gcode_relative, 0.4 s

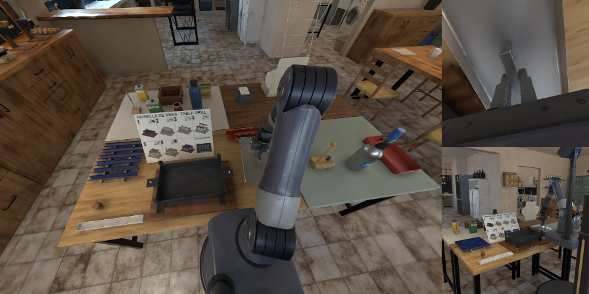R 456 -130 119, 0 0 -100, -11 -99 0, 16. Base. Head -8 52. Camera 16 142 793, 61 -9 -79, -14 -99 0

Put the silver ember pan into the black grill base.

G91 G1 X-15.6 Y59.4 Z66.0 A-0.2 B-0.1 C26.7 S0.3
